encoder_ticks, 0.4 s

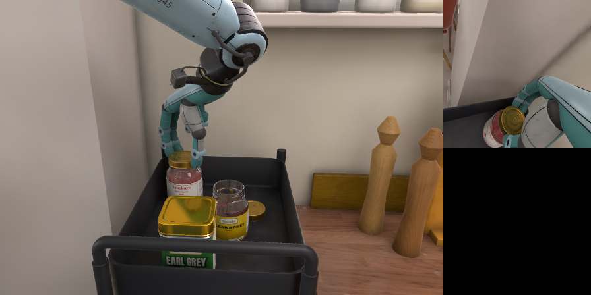R joints 80 22 33 61 40 69 -105, 490 -680 795, 0 0 -100, 99 13 0, 52, tips 18 22 148, 28 93 149, 7 91 149, -12 48 75, -25 47 67. Camera -78 -390 1069, 77 -51 -38, -55 -83 0
2962,2295,2422,2742,2506,2829,858,52,18,22,148,28,93,149,7,91,149,-12,48,75,-25,47,67

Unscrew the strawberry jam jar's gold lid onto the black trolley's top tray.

2960,2287,2420,2744,2504,2832,862,38,21,57,138,26,73,146,7,74,144,-12,49,70,-25,48,63
